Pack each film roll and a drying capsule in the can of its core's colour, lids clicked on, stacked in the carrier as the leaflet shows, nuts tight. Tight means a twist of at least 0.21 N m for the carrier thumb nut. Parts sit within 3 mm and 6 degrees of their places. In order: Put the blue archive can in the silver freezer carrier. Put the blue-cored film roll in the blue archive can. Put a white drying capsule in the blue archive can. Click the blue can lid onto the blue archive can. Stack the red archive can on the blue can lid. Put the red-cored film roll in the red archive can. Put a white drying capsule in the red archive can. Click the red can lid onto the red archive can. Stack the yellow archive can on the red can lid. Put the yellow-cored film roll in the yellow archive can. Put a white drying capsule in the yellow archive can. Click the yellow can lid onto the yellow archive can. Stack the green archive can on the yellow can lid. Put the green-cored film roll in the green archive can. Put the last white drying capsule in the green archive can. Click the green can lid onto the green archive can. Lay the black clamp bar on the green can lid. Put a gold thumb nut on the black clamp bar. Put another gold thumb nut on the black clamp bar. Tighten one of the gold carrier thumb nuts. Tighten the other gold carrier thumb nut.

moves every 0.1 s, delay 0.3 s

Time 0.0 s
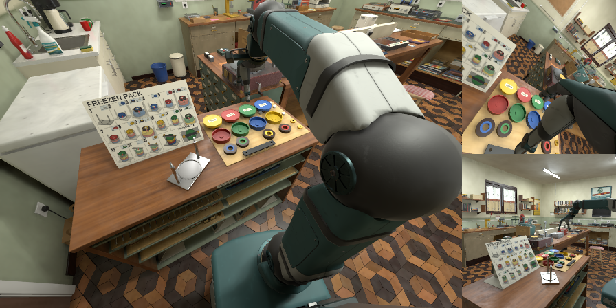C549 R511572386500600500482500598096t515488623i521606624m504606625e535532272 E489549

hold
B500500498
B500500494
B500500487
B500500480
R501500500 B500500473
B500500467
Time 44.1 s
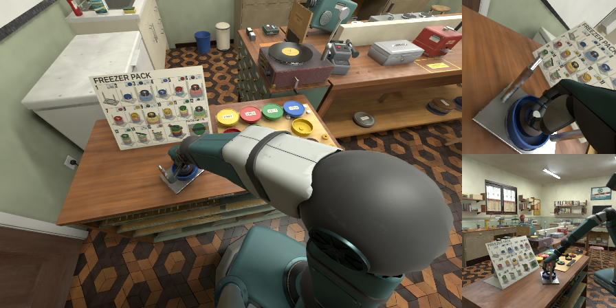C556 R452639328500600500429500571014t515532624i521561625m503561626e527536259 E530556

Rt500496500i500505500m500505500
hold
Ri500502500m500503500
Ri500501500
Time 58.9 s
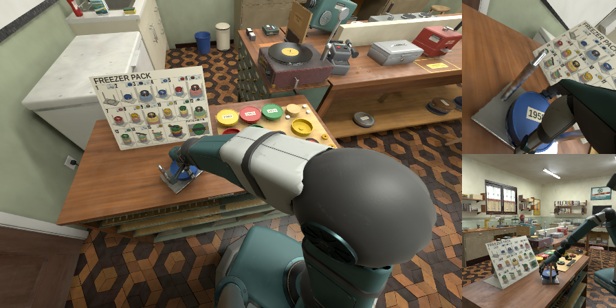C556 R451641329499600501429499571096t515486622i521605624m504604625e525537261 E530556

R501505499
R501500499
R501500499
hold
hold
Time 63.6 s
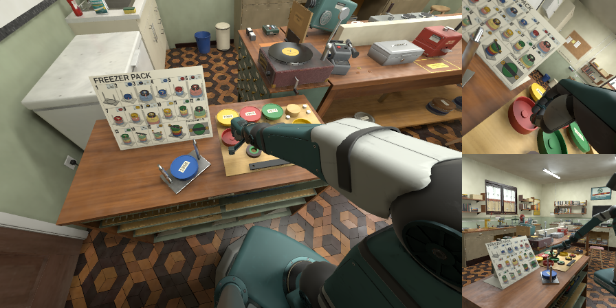C556 R504629357492597523468476592006t515537623i521558625m504559625e544532254 E530556

hold
R500508500
R501517500
R501523500
R500524500500500500500
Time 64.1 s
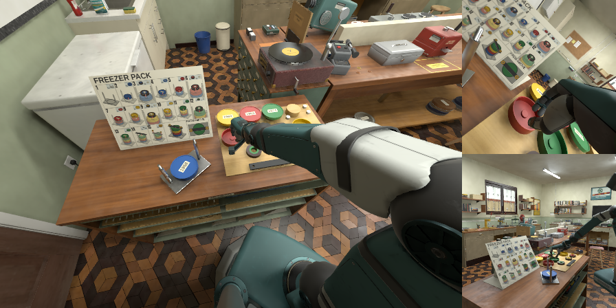C556 R504629358492597523468475592013t515533624i521561626m504561625e544532254 E530556

R500522500
R500517500
R501509500
hold
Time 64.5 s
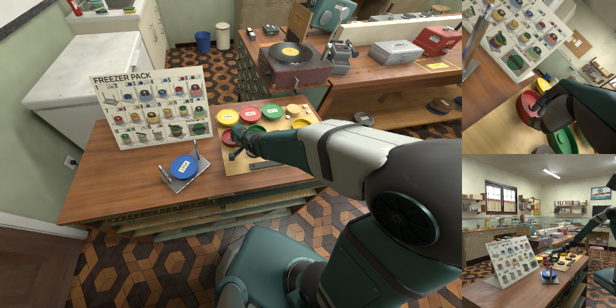C556 R504639357492597523468476592013t515533624i521561626m504561625e542534260 E530556

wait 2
Rt500505500i500495500m500495500
hold
Rt500505500i500494500m500495500
Rt500505500i500494500m500494500
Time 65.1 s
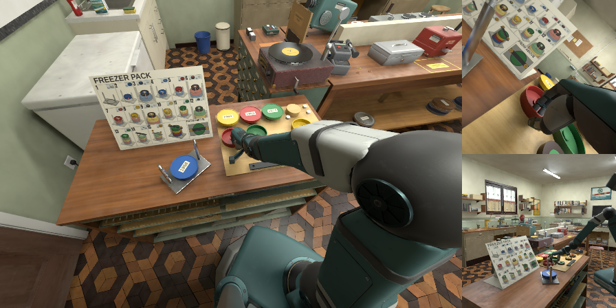C556 R505643357492597523468476592013t515533624i521561626m504561625e541535263 E530556

Rt500504500i500494500m500494500
R500500500t500505500i500498499m500499499
R500494500t501505498i499495498m500498498
R500482500t501511495i499491496m500496497
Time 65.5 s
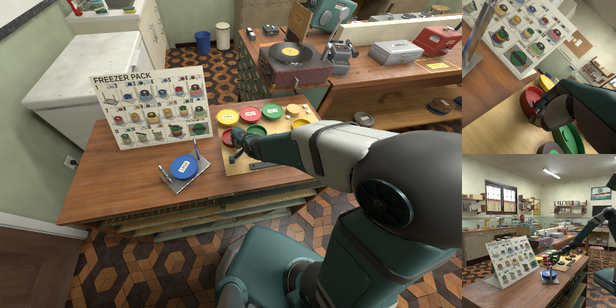C556 R505643358492597523468476592002t515538624i521555626m504555626e541535263 E530556

R498469498t502517493i499490495m500494497
R494459496500499500500i499494496
R486456492500496500500i499495497
R476457486500494500500m501495498
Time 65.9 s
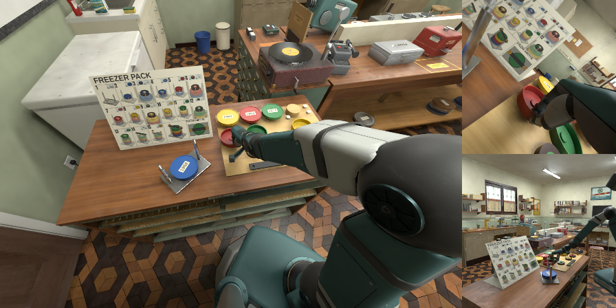C556 R505639358492597523468476592000t514537625i521550625m504554625e542534260 E530556

R470459481500492500500t502515494i500491496
R468459479500492500500
R466461477500491500500
R465465474500491500500
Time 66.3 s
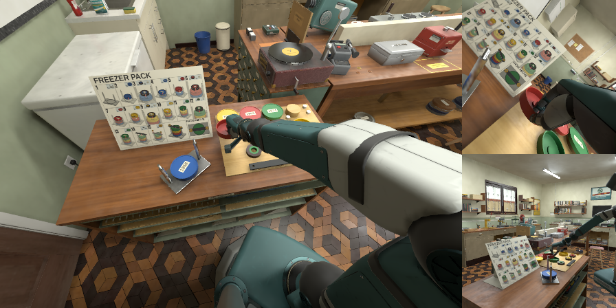C556 R499621354491597523463476590000t515540624i520553626m504554625e546531248 E530556

R463473470499490501500
R460485465499489501500
R460497462500488500500
R462506460500488500500
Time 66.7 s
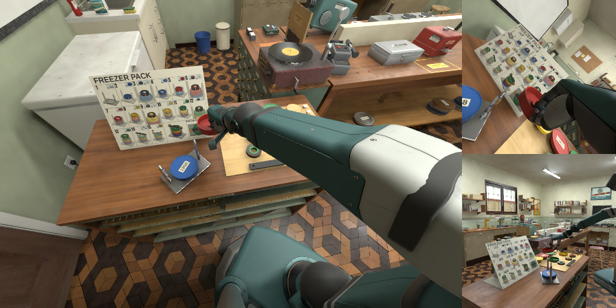C556 R485604344488597522452476584000t515540624i521553626m504554626e549530239 E530556

R467509463500489501500
R475508470500492501500
R483506480499495501500
R492503490
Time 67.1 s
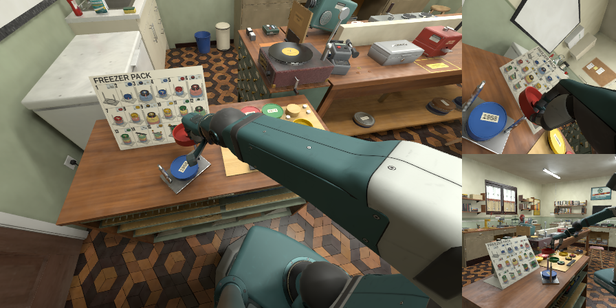C556 R469601329485597519438476574000t515540624i521553626m504554626e551529235 E530556

R497501496500499500500
hold
hold
hold
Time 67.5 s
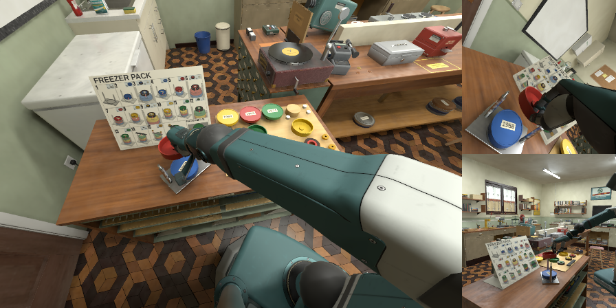C556 R461604320483597517432476569000t515540624i521553626m504554626e551529235 E530556

R500500500
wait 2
R500509500
R500520500
R500531501
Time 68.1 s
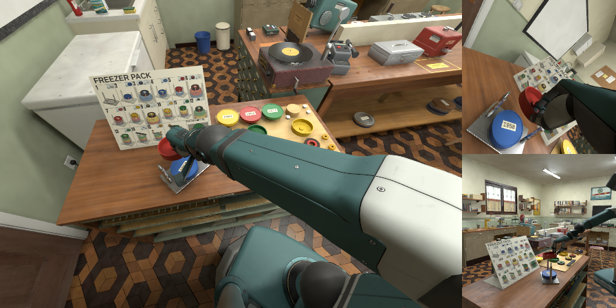C556 R461604320483597517432476569000t515540624i521553626m504554626e551529235 E530556

R500538500
R500541500
R500539500
R500532500t501513495i499490496m500494497
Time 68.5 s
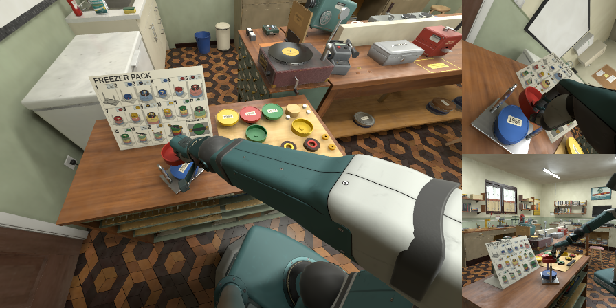C556 R461614320483597517432476569000t515540624i521553626m504554626e548530238 E530556

R500524500
R500517500
R501512500
R501507500
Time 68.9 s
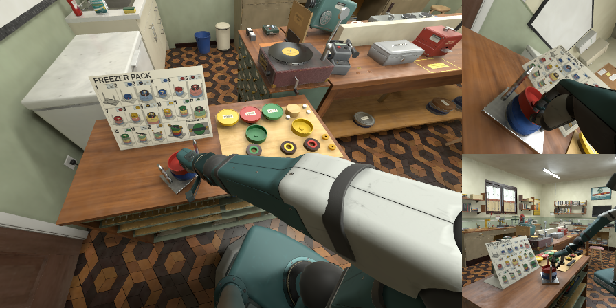C556 R461630320483597517432476569000t515540624i521553626m504554626e541531245 E530556

hold
hold
hold
Rt501507498i499495498m500497499
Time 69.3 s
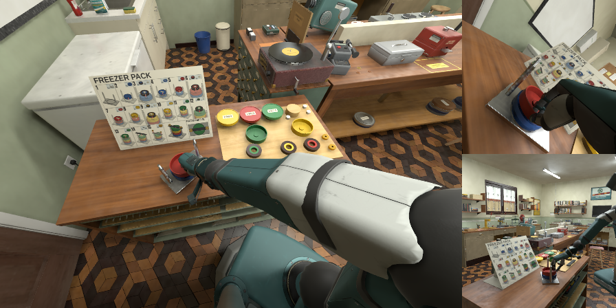C556 R461635320483597517432476569000t515540624i521552626m504554625e538531248 E530556

Rt500501500i500499500m500499500
Rt500498500i500502500m500502500
Rt500496500i500504500m500504500
Rt500494499i500511500m500507499
Rt500493500i500508500m500506500
Rt500497500i500505500
hold
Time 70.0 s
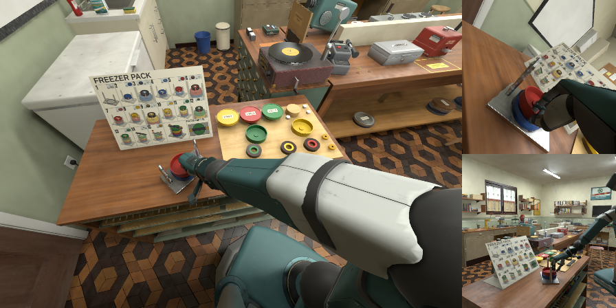C556 R461634320483597518432476569003t515537624i521554626m504556625e538531248 E530556

Ri500499500
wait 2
R500488500t500488501i500512500m500512500
R500475500t500476501i500524500m500519500
R500462499t500472500i500527500m500525500
